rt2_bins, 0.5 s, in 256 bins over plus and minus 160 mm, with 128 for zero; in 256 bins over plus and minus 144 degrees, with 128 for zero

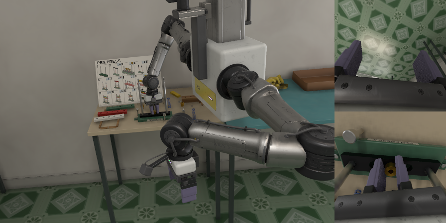R 181 -534 807, 0 14 -99, 100 0 0, 21. L 340 420 1048, 0 0 -100, 0 -100 0, 94. Base. Camera 545 1091 1628, -23 -86 -45, -95 30 -8

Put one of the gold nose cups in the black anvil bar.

0 128 128 126 128 128 128 157 128 128 128 128 128 128 0 128 128 128
